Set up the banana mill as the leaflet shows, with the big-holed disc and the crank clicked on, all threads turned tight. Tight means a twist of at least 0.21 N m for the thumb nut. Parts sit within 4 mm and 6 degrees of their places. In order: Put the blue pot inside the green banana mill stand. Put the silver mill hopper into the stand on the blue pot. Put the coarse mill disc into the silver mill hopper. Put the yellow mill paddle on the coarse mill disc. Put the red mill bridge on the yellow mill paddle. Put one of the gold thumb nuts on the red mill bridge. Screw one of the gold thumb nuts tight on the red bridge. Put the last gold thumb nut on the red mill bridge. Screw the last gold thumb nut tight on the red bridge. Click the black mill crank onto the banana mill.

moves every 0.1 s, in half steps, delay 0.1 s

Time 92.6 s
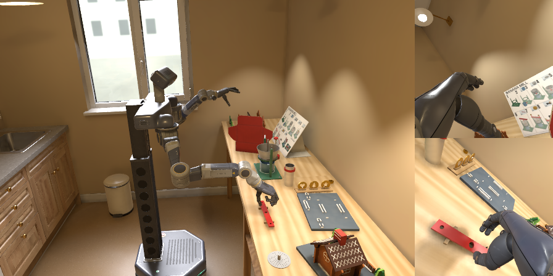C522 R570715567499600501600501506042t515518624i523575625m506575625r490541566l479539559e468664557 L546633787572564526439576478096t515512623i521394624m504394625r487393622l472396602e440670798

hold
R497498500
hold
R498510499
R498530499500498500500
R498544499e504516508
R498544499
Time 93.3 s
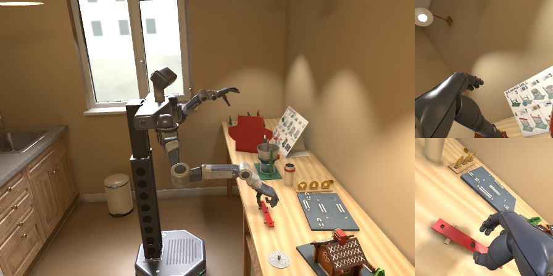C522 R570720567498600501600502507042t515518624i523575625m506575625r490541566l479539559e468667558 L546633787572564526439576478096t515512623i521394624m504394625r487393622l472396602e440670798

R499538502
R497530500
R497520500
hold
hold
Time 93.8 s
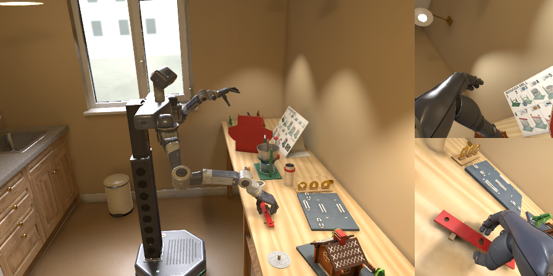C522 R570728567498600501600502507042t515518624i523575625m506575625r490541566l479539559e468670559 L546633787572564526439576478096t515512623i521394624m504394625r487393622l472396602e440670798

R498498499
hold
Rt500504500i500496500m500495500
hold
Rt500504500i500496500m500495500
Rt500504500i500496500m500495500
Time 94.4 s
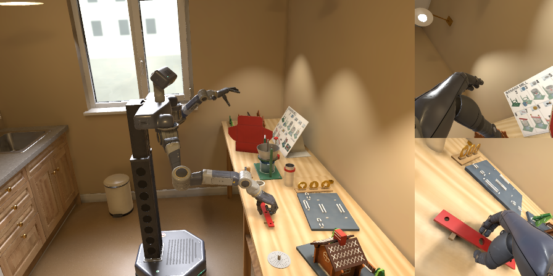C522 R570728567498600501600502507035t515522624i523571625m506571625r490541566l479539559e468670559 L546633787572564526439576478096t515512623i521394624m504394625r487393622l472396602e440670798

Ri500496500m500495500
Rt500503500i500496500m500495500
Rt500503500i500496500m500495500
Rt500504500i500496500m500495500
Rt500499500i500496500m500500499
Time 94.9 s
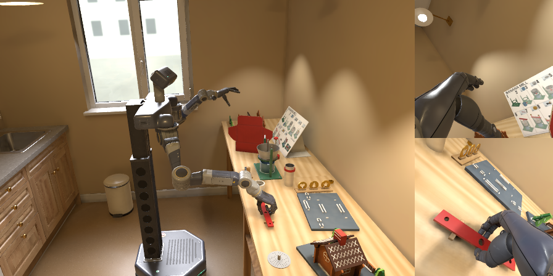C522 R570728567498600501600502507026t515525624i523566625m506565626r490541566l479539559e468670559 L546633787572564526439576478096t515512623i521394624m504394625r487393622l472396602e440670798

Rt500501500i501500500m500498499
Rt501512498i500496499m500494498r500500499l500500499
Rt502523493i499492497m499489496r500500497l500500497
Rt503530490i498487496m499486494
Rt503528490r500500497
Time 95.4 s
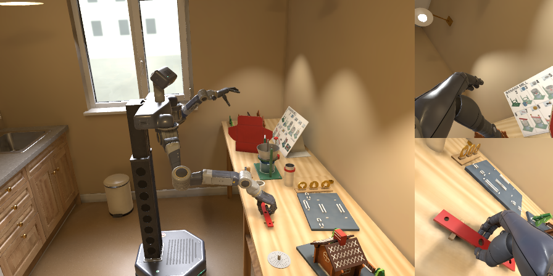C522 R570728567498600501600502507023t515527624i524565625m506564625r490541563l479539557e468670559 L546633787572564526439576478096t515512623i521394624m504394625r487393622l472396602e440670798

Ri498486496m500485494r500500497l501501498
Rl501501498
Rr500500497l501501498
Ri498486495l500500498
Rr500501497l500500498
R499482502
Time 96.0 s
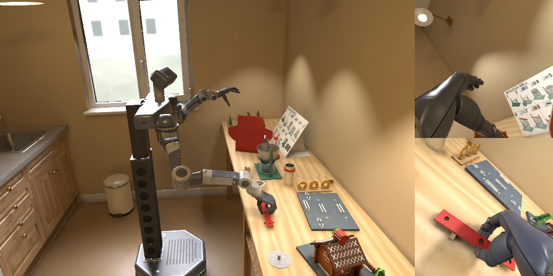C522 R570728567498600501600502507022t515527624i524564625m507564625r490541559l479540553e468670559 L546633787572564526439576478096t515512623i521394624m504394625r487393622l472396602e440670798

R499452502t502528490m498485494r500501498l500501498
R495428514e499462484
R488420536r499501498
R482430559
R479446580
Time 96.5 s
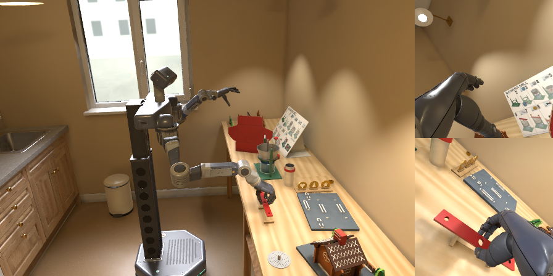C522 R569713572499600501600501507022t515527624i524564625m506564626r490542556l479541551e467664556 L546633787572564526439576478096t515512623i521394624m504394625r487393622l472396602e440670798

R477454593e506478495
R474458596e517474498
R474460596499502502500
R474462596
R474464596e535482510
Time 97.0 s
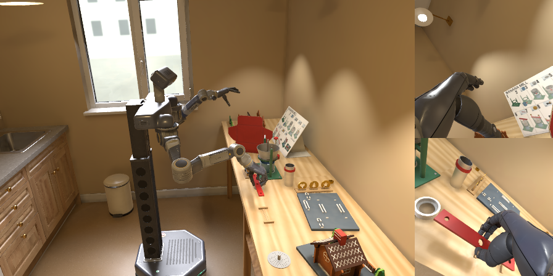C522 R562700600498600499600502505022t515527624i524564625m506564626r490542556l478541551e471657556 L546633787572564526439576478096t515512623i521394624m504394625r487393622l472396602e440670798

R474466596e543478513
R476466597e551480519
R479466600e561484529
R487466599e567476534
R499466597e576472546
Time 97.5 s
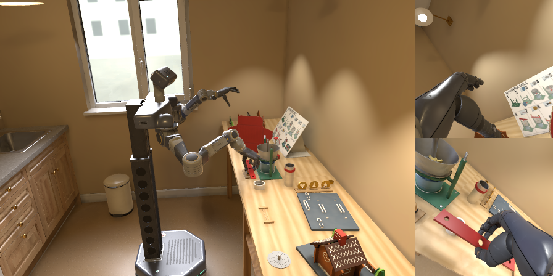C522 R557691626499600499600502505022t515527624i524564625m506564626r490542556l478541551e486651562 L546633787572564526439576478096t515512623i521394624m504394625r487393622l472396602e440670798

R515462595e580470556
R531460592
R543462586
R552460580501502498500
R556460575e558470579
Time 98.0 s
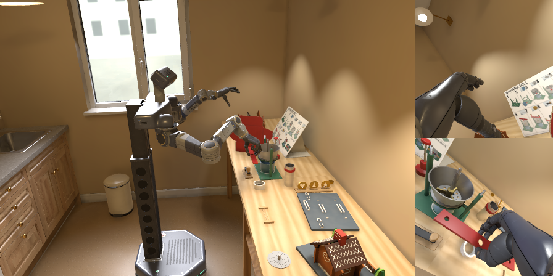C522 R566682649498600499600502505022t515527624i524564625m506564626r490542556l478541551e503645576 L547633787572564526439576478096t515512623i521394624m504394625r487393622l472396602e440670798

R558460575e552468583
R558460575e545470590
R558462575e538472592
R558460575
R558460575
